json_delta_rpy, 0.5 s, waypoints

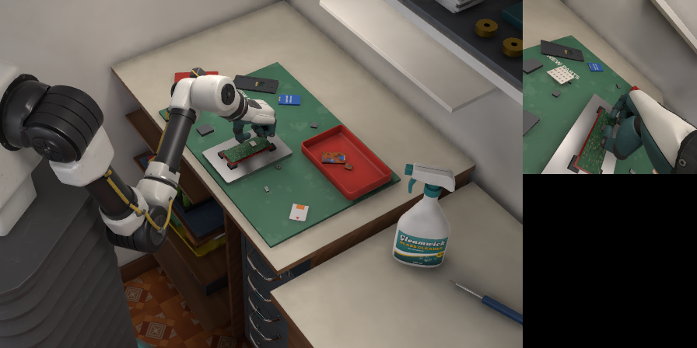R 461 -327 942, 0 0 -100, 82 -57 0, 7, tips 18 31 106, 18 63 107, 6 43 74, -10 40 65, -22 39 59. Base. Camera -716 -800 2172, 64 25 -73, 35 -94 -1

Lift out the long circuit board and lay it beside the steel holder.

{"arm": {"position": {"x": -6.8, "y": -3.1, "z": -1.3}, "rotation": {"roll": -0.2, "pitch": 0.0, "yaw": -1.6}, "grip": 0.09, "thumb": {"thumb_x": -0.1, "thumb_y": -1.0, "thumb_z": 0.6}, "index": {"index_x": -0.5, "index_y": 1.7, "index_z": 0.4}, "middle": {"middle_x": 0.0, "middle_y": 0.1, "middle_z": 0.5}, "ring": {"ring_x": -0.1, "ring_y": -0.1, "ring_z": 0.2}, "little": {"little_x": 0.1, "little_y": 0.0, "little_z": 0.4}}, "base": {"forward": -0.1, "left": -0.1, "turn_left": 0.0}}
